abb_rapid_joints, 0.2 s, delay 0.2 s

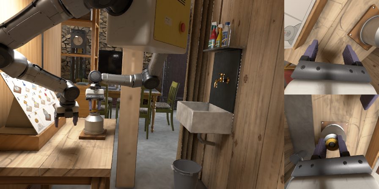R joints 29 28 -55 97 62 -92 89, 390 -109 156, -31 24 -92, 62 79 0, 34. L joints 58 28 -112 104 28 -59 -104, 398 68 111, 31 -15 -94, -42 -91 0, 73. Torso joints 582. Base. Camera -402 655 404, 54 -83 -14, -83 -55 7
T_ROB_R: MoveAbsJ [28.9,28.4,-54.9,97.0,62.4,-92.1,89.5], vmax, fine, tool0;
T_ROB_R: g_MoveTo 34.4;
T_ROB_L: MoveAbsJ [57.9,27.6,-111.7,104.0,28.3,-58.9,-103.8], vmax, fine, tool0;
T_ROB_L: g_MoveTo 72.7;
Set_torso [581.5];
Set_base [0.0,0.0,0.0];

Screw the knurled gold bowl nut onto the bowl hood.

T_ROB_R: MoveAbsJ [14.5,27.9,-41.3,106.8,46.9,-81.8,134.7], vmax, fine, tool0;
T_ROB_R: g_MoveTo 0.0;
T_ROB_L: MoveAbsJ [57.9,27.7,-111.7,104.0,28.4,-58.9,-103.8], vmax, fine, tool0;
T_ROB_L: g_MoveTo 73.2;
Set_base [0.1,-0.1,0.0];
